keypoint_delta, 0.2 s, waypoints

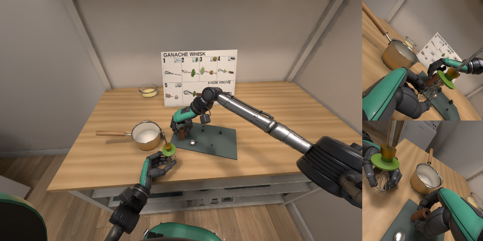R -3 457 367, 0 100 -5, -99 0 16, 19, tips 15 28 124, 24 62 125, 6 63 125, -10 40 58, -21 41 53. L -46 465 248, 86 12 49, 49 1 -87, 21, tips 16 -26 124, 21 -61 125, 5 -63 126, -12 -55 122, -28 -59 109. Base. Head 9 41. Camera 521, -1 72 69, 100 1 0

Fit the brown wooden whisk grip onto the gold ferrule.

R497463493485501502514501499t501516496i498491497m500492497r500501499l500500499 L500500500493499512507500487t502473491i499513496m500516491r500497502l500500500 B500500500
